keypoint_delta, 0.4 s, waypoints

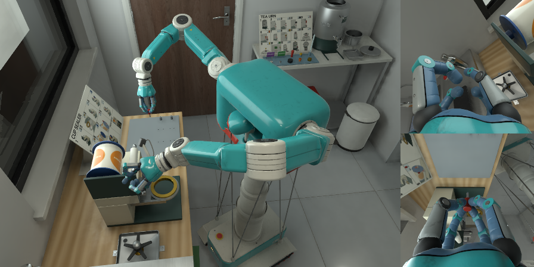R -273 901 1092, 3 95 -32, 77 -23 -60, 10, tips 0 -11 122, 12 0 123, 0 12 122, -11 0 123. L -260 762 570, -89 41 -20, -20 5 98, 6, tips 0 0 123, 19 0 91, 0 -19 91, -19 0 91. Base. Camera 1190, -2 70 72, 100 3 0

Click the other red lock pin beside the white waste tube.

R469437349506501503491506515t500519488i470500478m500470478r530500477 L499500500500501504502500495t500500500i500500500m500500500r500500500 B500500500
